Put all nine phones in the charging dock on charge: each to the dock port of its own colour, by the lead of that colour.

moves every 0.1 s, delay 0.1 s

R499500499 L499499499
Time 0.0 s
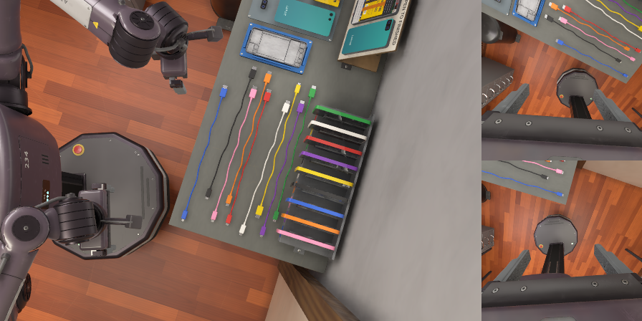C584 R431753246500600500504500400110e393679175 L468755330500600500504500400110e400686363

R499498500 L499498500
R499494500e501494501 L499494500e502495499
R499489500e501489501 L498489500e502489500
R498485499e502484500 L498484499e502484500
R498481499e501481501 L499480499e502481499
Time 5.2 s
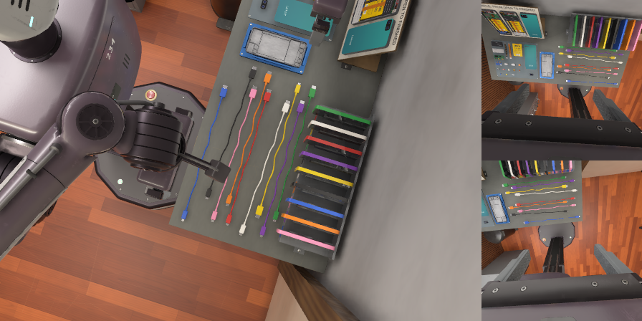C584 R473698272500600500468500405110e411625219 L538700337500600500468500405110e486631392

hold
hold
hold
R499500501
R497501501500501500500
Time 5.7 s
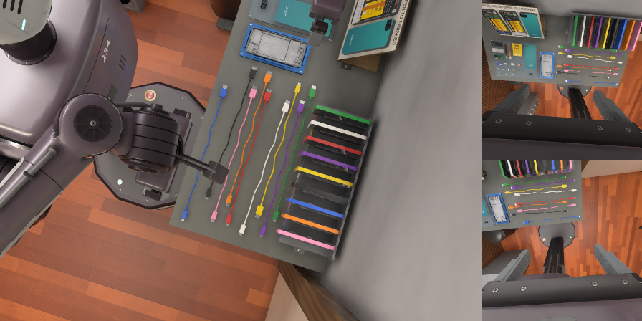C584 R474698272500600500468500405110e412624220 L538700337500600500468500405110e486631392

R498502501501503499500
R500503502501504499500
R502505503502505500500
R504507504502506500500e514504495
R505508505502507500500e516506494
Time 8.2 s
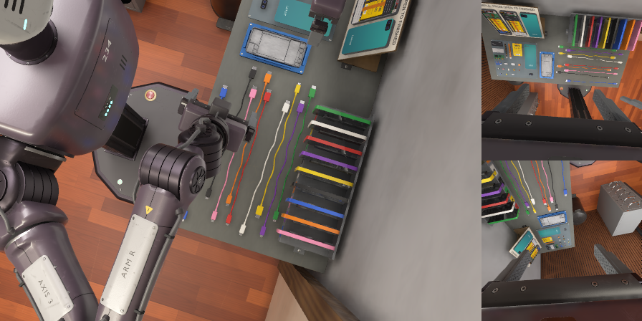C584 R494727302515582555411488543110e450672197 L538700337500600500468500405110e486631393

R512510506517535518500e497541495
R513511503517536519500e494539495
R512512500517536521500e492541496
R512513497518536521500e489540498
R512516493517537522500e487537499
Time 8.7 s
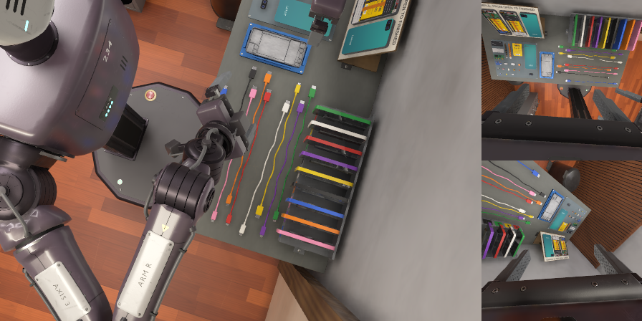C584 R501733305529570565467444576110e448695194 L538700337500600500468500405110e486632392

R511517491517537522500e484535498
R510519488518537522500e481533500
R508522484517536522500e479532500
R506524482517536522500e478529502
R504525480517537522500e477526502
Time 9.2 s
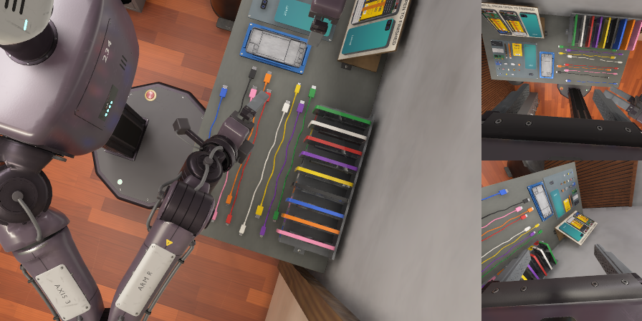C584 R508744299546565561545424547110e439714194 L538700337500600500468500405110e486632393

R501526478516536521500e476524503
R498527477515535520500e476522503
R496528475514535518500e475519504
R493529475513534517500e475516504
R490529475512533517500e477513504
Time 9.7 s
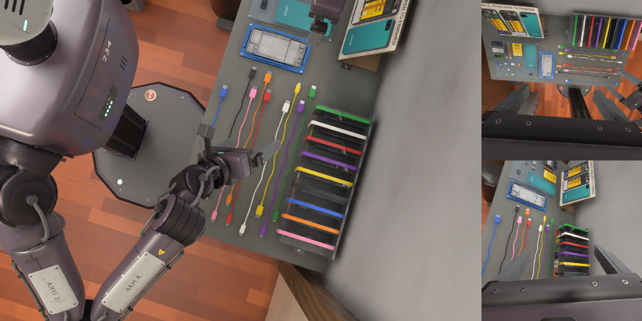C584 R509759286557569545581446479110e424727195 L538700337500600500468500405110e486632392

R488528474511532515500e476511504
R486527474510531514500e477510504
R484526475509530513500e479508505
R483524477508528511500e480506504
R481523478506527510500e481505504
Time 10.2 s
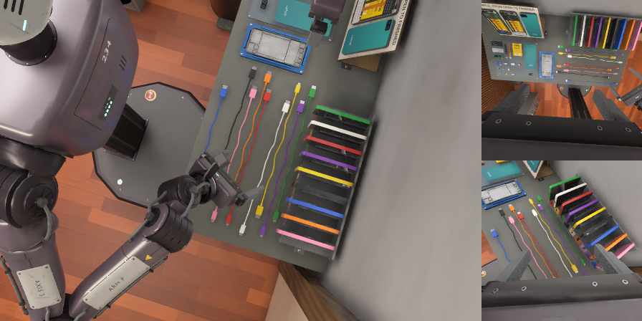C584 R502775271558578525561479424110e411732197 L538700337500600500468500405110e486631392

R481521478505525509500e482504504
R481519480505524508500e483503504
R480517481504522507500e485502503
R481515483503520506500e487501503
R483514485502518505500e488501503
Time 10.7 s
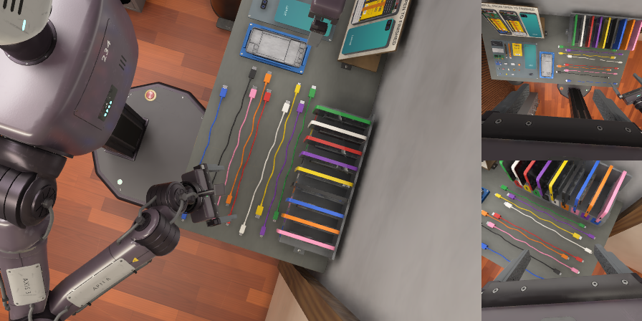C584 R491786260552585507521496402110e400733199 L538700337500600500468500405110e486631392

R484512486501515504500e489501503
R485510488501514503500
R486508490501512503500
R489506492501509502500
R491504494500507502500
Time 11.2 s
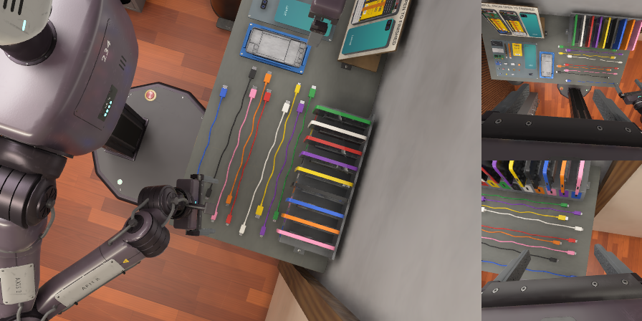C584 R483792252546589496491500400110e393733200 L538700336500600500468500405110e486631392

R493503496500505502500
R495502498500503501500
hold
hold
hold
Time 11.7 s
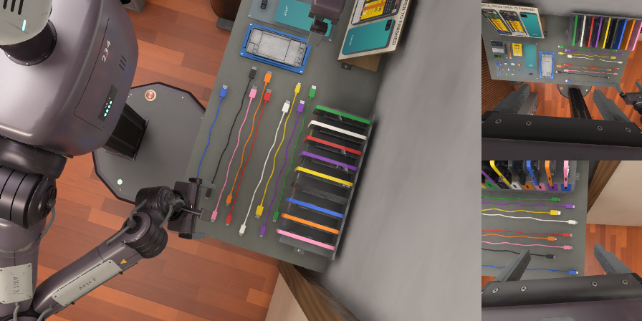C584 R480794250543590493483500401110e392733200 L538700336500600500468500405110e486631392

hold
hold
R498500500
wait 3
L499500502
L501503505
L504508511500500499500
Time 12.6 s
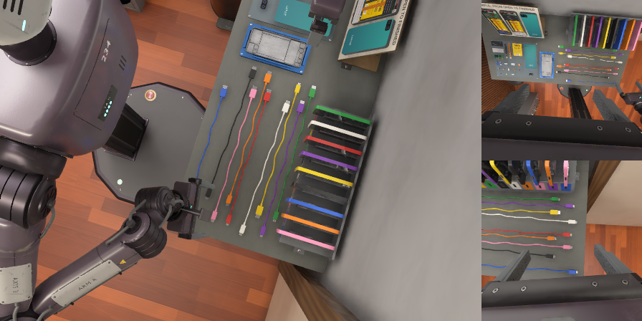C584 R480794250543590493483500401110e392732200 L538700337500600500468500405110e486632392

R499499501 L506514518500500498500e499504510
L508519524500500498500e497505513
L508525529500500498500e498509517
L507533531500500497500e498513521
L504539532499501497500e497515524
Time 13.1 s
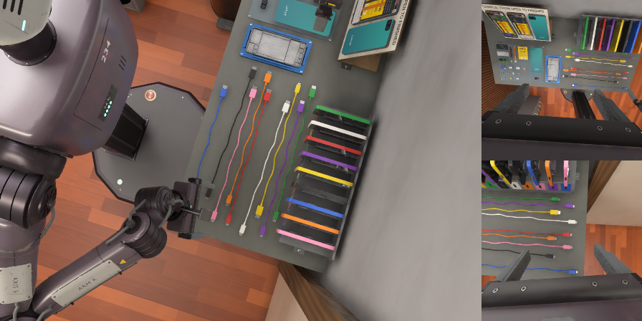C584 R480794250543590493483500401110e392733200 L542711349503600500468501405110e485635400

L500545532498501498500e496518527
L496551530496501498500e495523529
L494555528495501496500e493529531
L495554525496501494500e493533531
L496551521496500493500
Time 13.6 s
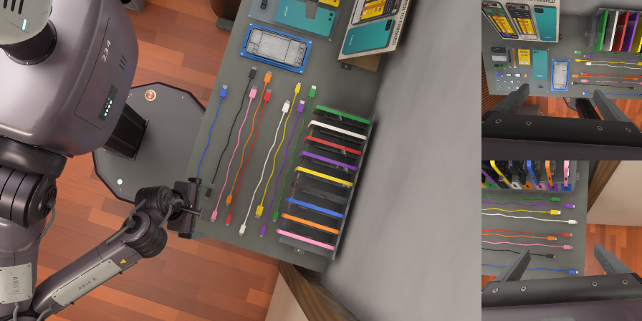C584 R480794250543590493483500401110e392733200 L542739365509599493466497406110e482647416

L495550517497500492500
L493550512498500491500e492544524
L489549505499500492500e492547521
L484548497499500493500e492549517
L480545489499501493500e491551513
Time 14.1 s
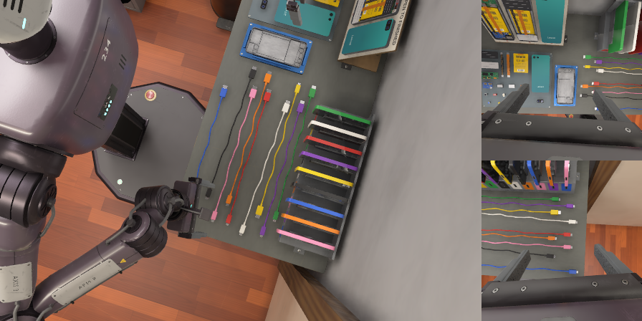C584 R480794250543590493483500401110e392733200 L539768371523597488465497406110e478671431

L478541481499501493500e491551508
L475536475499501494500e491551504
L473531471499502495500e491550499
L474524467499502495500e492548496
L473519465499502496500e493545493
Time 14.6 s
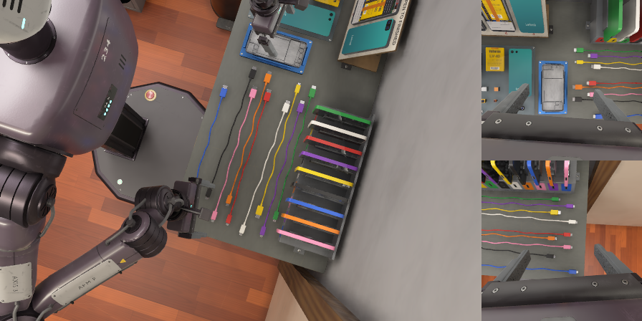C584 R480794250543590492483500401110e392733200 L526789359533593485462498407110e473698435

L474514465499503496500e493540490
L476509466500503497500e496537489
L477505469500502497500
L480501472499502497500
L482500477
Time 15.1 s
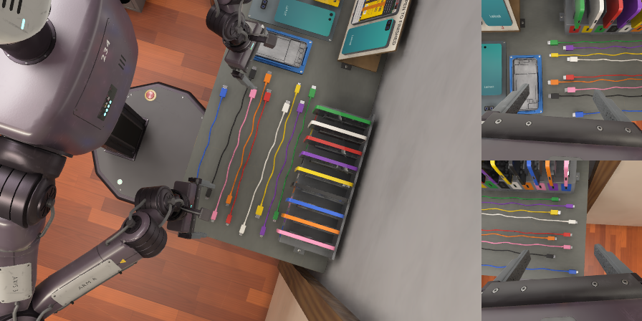C584 R480794250543590493483500401110e392733200 L513795340538591482458500409110e469720429

L486499482499501499500
L490498487500501499500
L493498492500501499500
L496499496
hold
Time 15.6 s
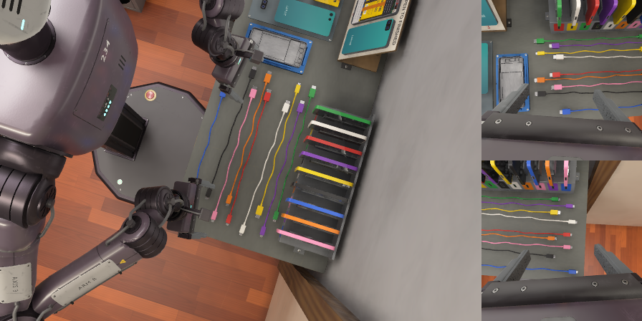C584 R480794250543590493483500401110e392733200 L507794332539590481456500410110e468729425

hold
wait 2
L498499500
hold
hold
L498500501
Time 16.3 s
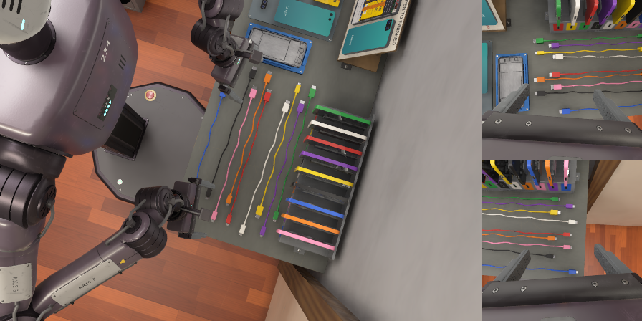C584 R480794250543590493483500401110e392733200 L507794332539590481456500410110e467729425

hold
L500500500500499500460
L505501501498496500460
R499500500500501499460 L510503502496491500460
R500502499500505499460 L518506503494483500500
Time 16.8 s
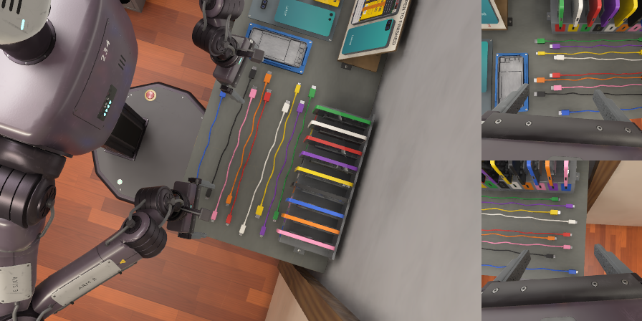C584 R480794250543590492483500401110e392733200 L508795333540590481460498408110e467728425

R501505498500510499460 L526508504492476499500
R503508496501518498500 L530509504491473499460e498512492
R504510494501525496460 L531509505491472500460e498516489
R504512493501528496460 L530508505490473500463e495518487
R504513492501528496460 L529508504489473501500e493520485
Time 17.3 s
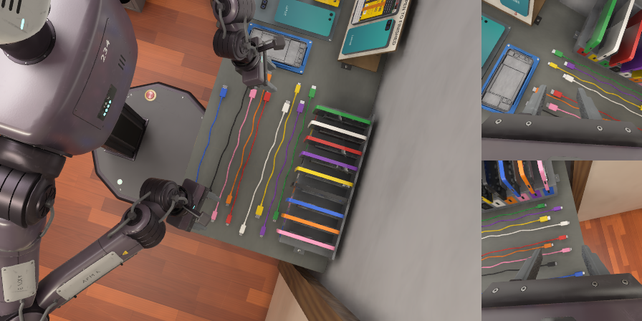C584 R481798248542588479452502412060e393734201 L524799335547587488507483402044e466734422

R504513494501529496468 L526509503488474503500e489524481
R504512493501529496500 L524508502486476505500e486525477
R504513494502529496500 L522508502484477507500e486526474
R504514494503528496500 L522507502483478508500e490524472
R504516495506527496500 L522508502483478508500
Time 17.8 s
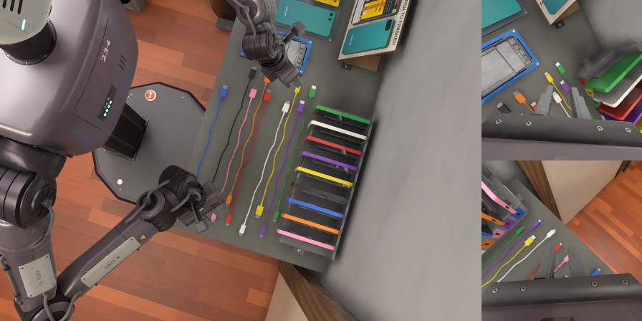C584 R484806244531587461413509451021e402740204 L538805336544589487553463424029e459747411

R505517495509527496500 L522507501483478508500
R505518496512527496500 L521508500483478509500
R505518497513526495500 L520511501485479509500
R505518496512525495500 L516520501492483513500
R505517496511523496500 L510527501497489516500
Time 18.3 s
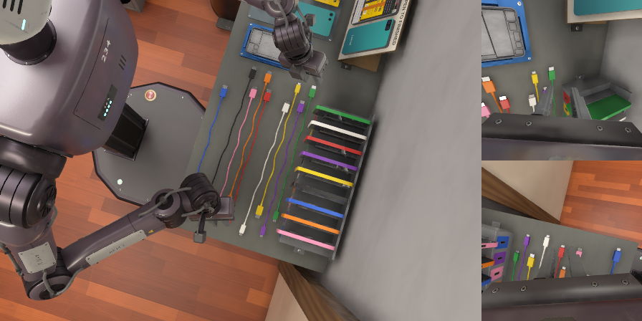C584 R487816241518592466402521504021e398751219 L550811337535591477584459466029e458757394

R505513497509518497500 L505525500501495515500e530500477
R503508498506512498500 L501519500503499511500
L499510500502500506500
hold
R498499500500500499500
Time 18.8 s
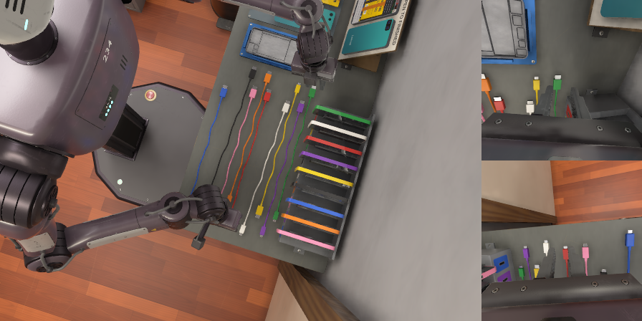C584 R490822240514595474407522530021e395757232 L553822336517596480593478472029e470758382

hold
hold
hold
hold
R500499500
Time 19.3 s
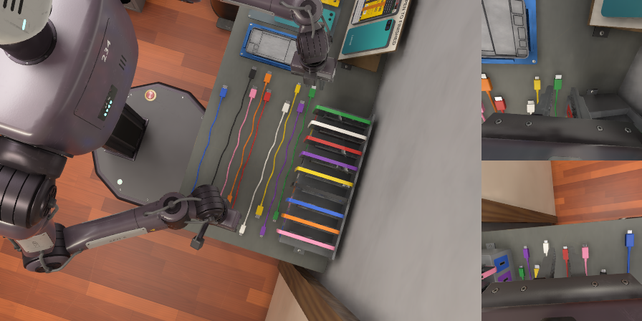C584 R489822240515595474407523530021e394757231 L553822336517596480593478472029e470758382

hold
hold
hold
R499499499 L499499499
R498499496 L498499496 B500503500
R497500493 L496499493 B500507500
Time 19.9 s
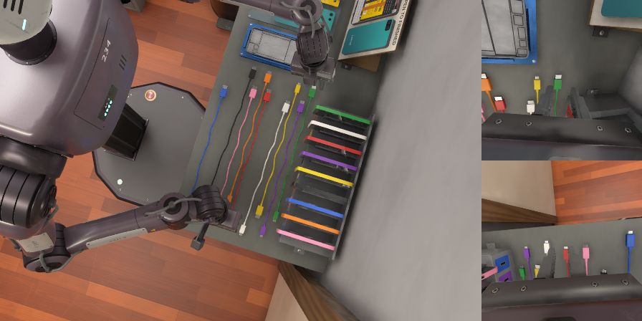C584 R490821240515595474407523530021e395757231 L553822336517596480593478472029e470758382

R496500492 L496499492 B500510500
R496499491 L496500491 B500512500
R496499491 L496500490 B500512500
R496499491 L496499491 B500511500
R497499492 L496499492 B500509500
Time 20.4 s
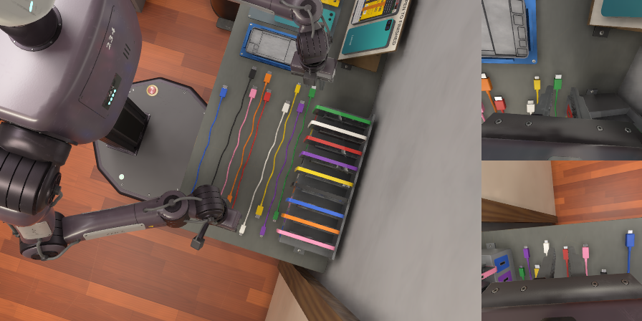C584 R490821240515595474407523530021e393757238 L553822336517596480593478472029e471759385

R497500494 L497499494 B500506500
hold
hold
L499499499
L499503500501500503500
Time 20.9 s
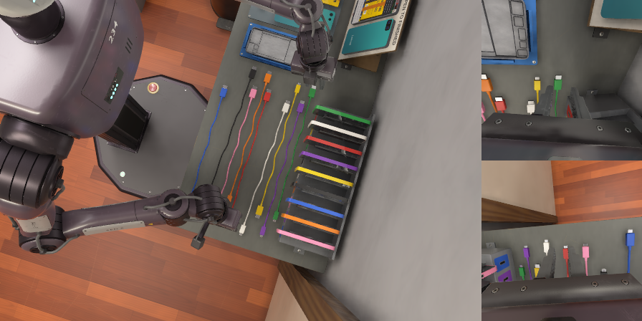C584 R490821240515595474407523530021e393757241 L553821336517596480593478472029e471759387

L500507501503501507500e513499482
L501512500504502511500e521496473
L500517498504502513500e527491475
R499500500 L499517499503502510500
L499515500503501506500
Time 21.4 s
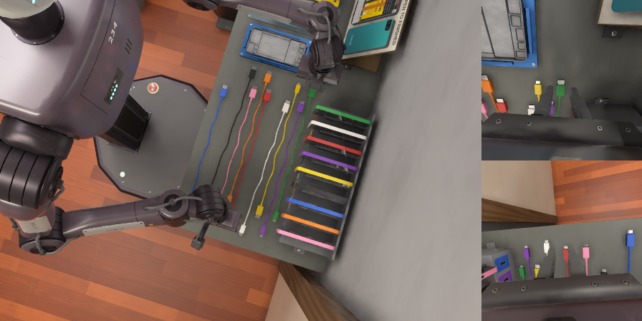C584 R490821240515595474407523530021e393757241 L553828336499599485595496468029e479757378

L499511501
L498505501500500500471
L498502501
L499500500
hold
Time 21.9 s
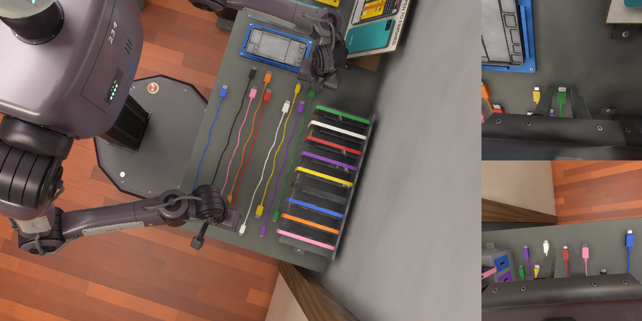C584 R489822240515595474407523530021e392756241 L553833336496599487595500468022e483755376

hold
hold
L499498500
L499494500
L499488498500501498500
L497477493499503493500
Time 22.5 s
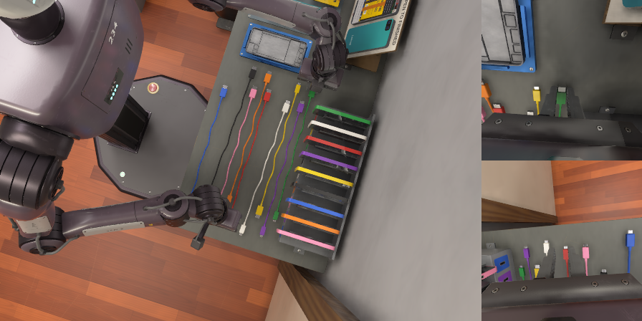C584 R490822240515595474407523530021e393757241 L553832336496599487595500468016e483755376

L495468488497504487500
L493462484496505480500e462513518
L491458480496507474500e460509535
L490454476495508472500e470498552
L490454474494508472500
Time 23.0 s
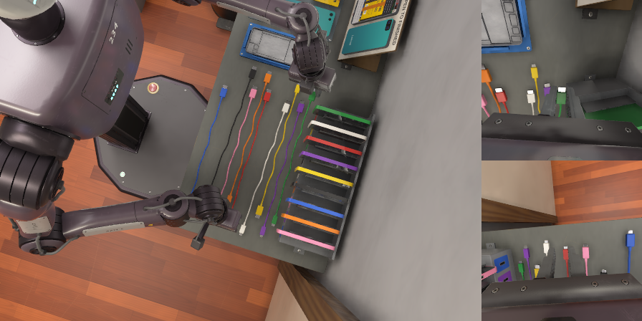C584 R490822240515595474407523530021e392757241 L551814329524595481587470461016e467761385

L490457475494508473500
L490459476494508474500
L490459477494507475500
L490459478495507476500
L489457476496507477500
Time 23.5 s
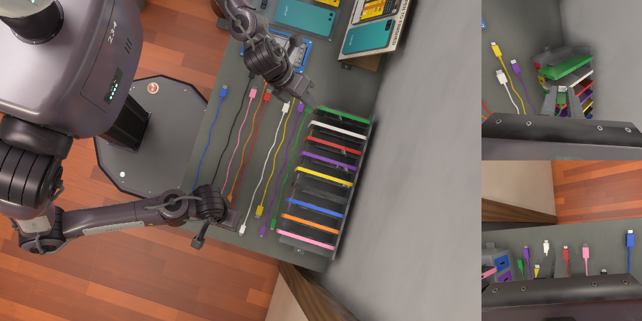C584 R490822240515595474407523530021e393757241 L545790315562570465555429456016e467749413

L488454473496506477500
L488452470496505477500e511508482
L488451468496505478500
L488451468496505479500
L487451468496505479500
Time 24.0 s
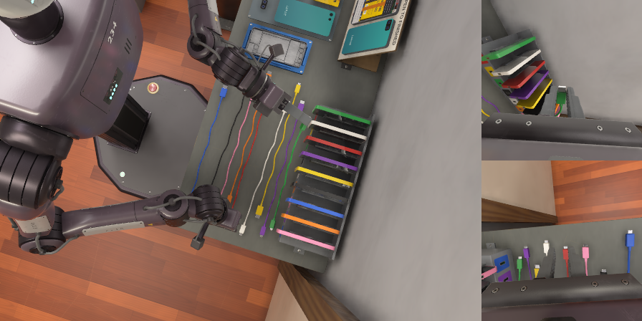C584 R490822240515595474407523530021e393757241 L539765299580536452515410458016e474749409

L487451468496505479500e506511473
L487452469496505480500e509507475
L488459473496505483500e508505479
L491471481497504488500
L494483490499502493500
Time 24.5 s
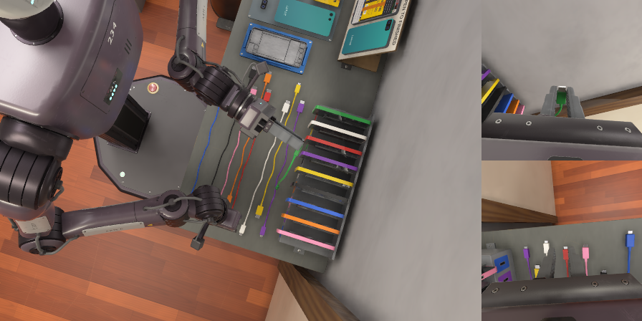C584 R490822240515595474407523530021e393757241 L532739282582501443477409466016e476755395

L497493497
hold
hold
hold
hold
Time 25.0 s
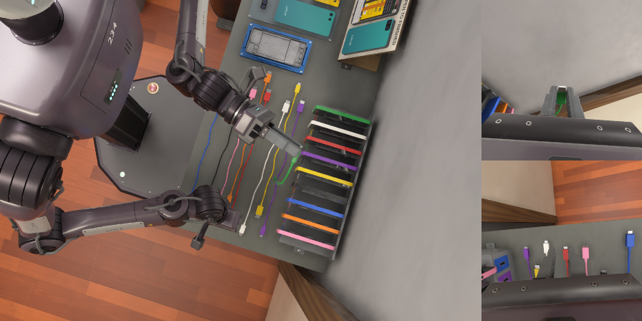C584 R490822240515595474407523530021e393757241 L530735279581495441471410467016e477756392

R500499501 L500500502
R500499502
L500499502
hold
L499499501
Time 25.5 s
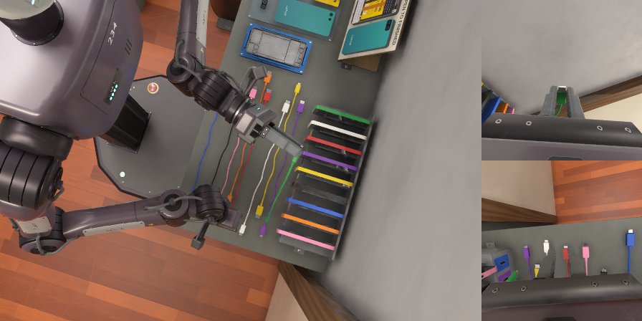C584 R490821240515595474407523530021e393757241 L531735279581496441471410467016e477755393

hold
hold
hold
L491500504498502497500
L481501508497503495500
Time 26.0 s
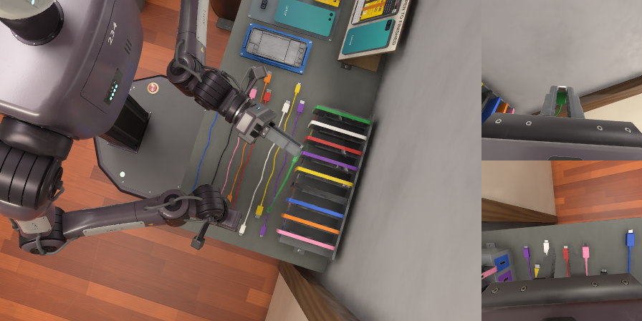C584 R490822240515595474407523530021e393757241 L531735279581496441471410467016e477755393

L470504514496504493500
L465507519495504492500e489494525
L476515527496501496500e491491527
L492523534497498502500
L506530539498496507500
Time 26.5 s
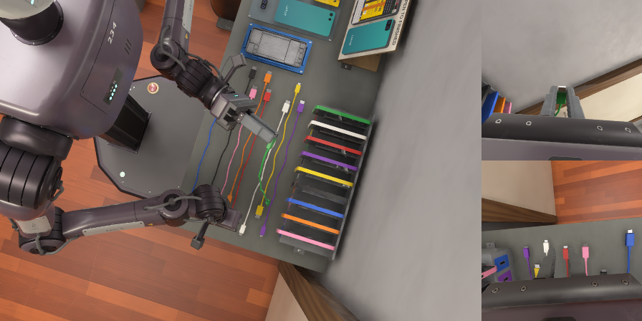C584 R490821240515595474407523530021e393757241 L518739288577483438461412475016e472752405

L514533542499495510500
L516535542498495511500
L516536541497495510500e499483522
L515537540497495508500e500484519
L515537540497496508500e499485516
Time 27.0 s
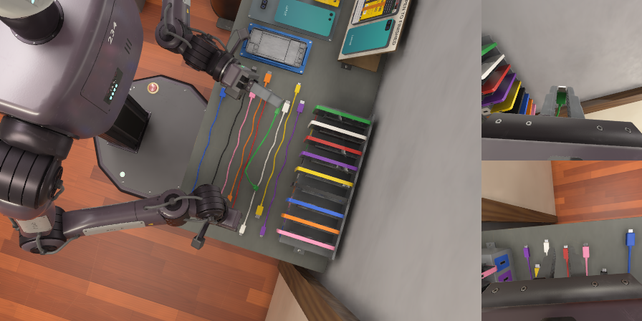C584 R490821240515595474407523530021e393757241 L525758311583495445478405476016e469743420

L514537539497496508500e498486514
L514537539497497507500e499487512
L513537539496498507500e500488511
R499499501 L512537538496500507500
R503497508500500499500 L510537538496504506500
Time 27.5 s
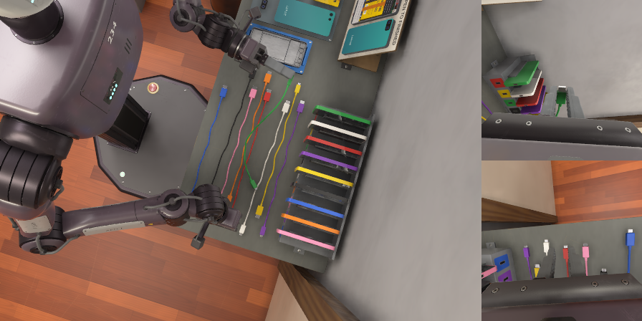C584 R490822240515595474407523530021e393757241 L533779332586503450493402482016e468736428

R508495518500501498500 L507537537496508506500
R515490532499502497500 L506537537495510506500
R521487544498503496500 L506537536495510505500
R524486548495503495500 L506536535496510505500
R524485548492503495500 L505533532496509504500
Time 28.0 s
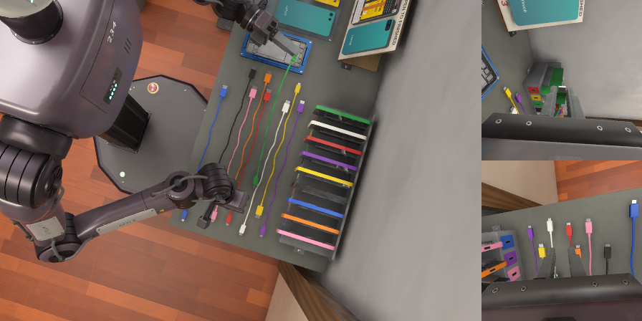C584 R497818254518594472409527532021e403757236 L539800353577508437502400490016e468731432

R522486547488503496500 L504525524497507503500
R521489545486502497500 L502516515498504502500
R517502533490501503500 L500506507499502501500
R510515522496500510500
R503521512501500512500 L498498499
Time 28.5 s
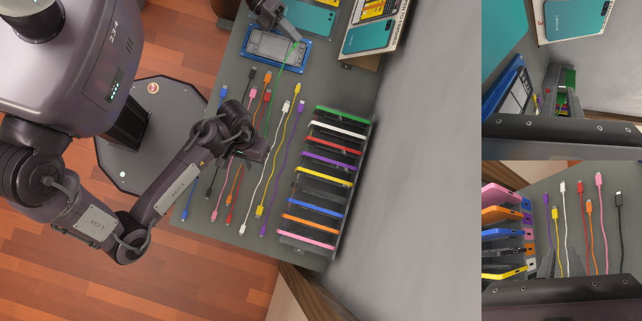C584 R510813278520585452412537530021e438754238 L541813365569508428507400495016e467736428

R500519503503500511500
R498512499
hold
R499499499501499500500
hold
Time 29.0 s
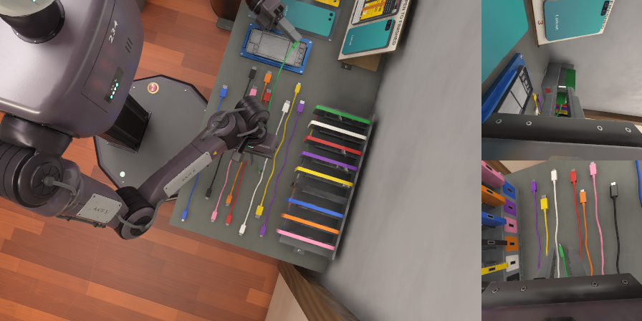C584 R511821281507588453408523530021e439757249 L541812365569508428507400495016e467736428

R499499500
hold
hold
L499499498
R499499498
L498498498
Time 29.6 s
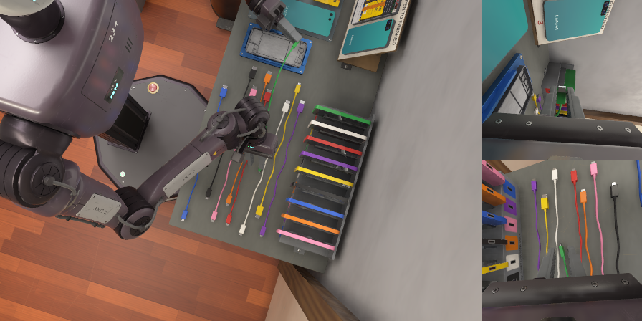C584 R511821281507588454407523530021e439757249 L541812364569508428507400495016e467736428

hold
hold
hold
R500503500501498503500
R502506500501495507500
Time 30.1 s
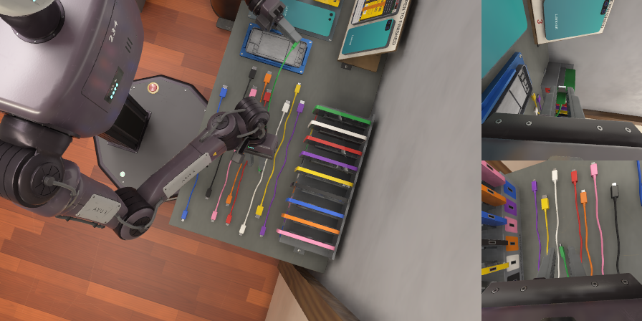C584 R511821280506589454407522529021e439757249 L541812364569508428507400495016e467736428

R503511500502492511500
R504515500503490514500
R503517500503491511500
R502516500502495506500
R500512499501498503500
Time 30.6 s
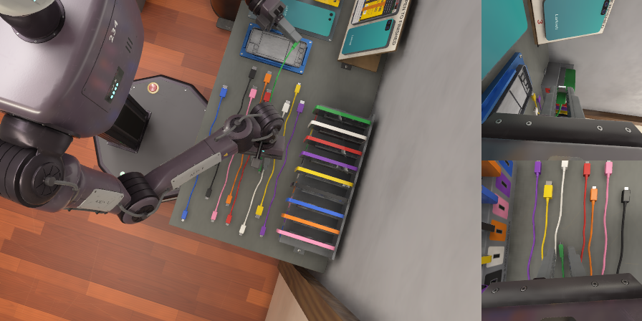C584 R513829281495591458401502516021e441758257 L541812364569508428507400495016e467736428

R499506499500499501479
R499502500
hold
hold
hold
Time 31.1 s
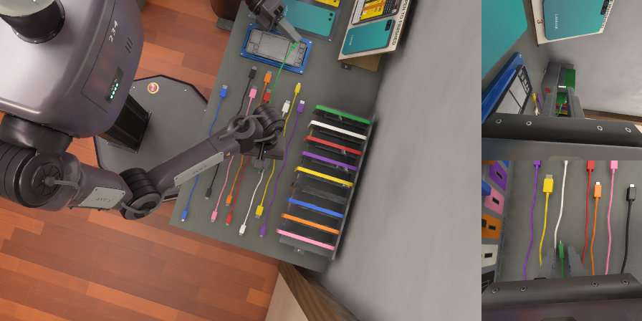C584 R514832281494591458401500515013e442758259 L541812364569508428507400495016e467736428

hold
hold
hold
R498493500 L497496498501504500500
R498485502500498500500 L495493496503509500500
R498472505500492500500 L493488493505516500500
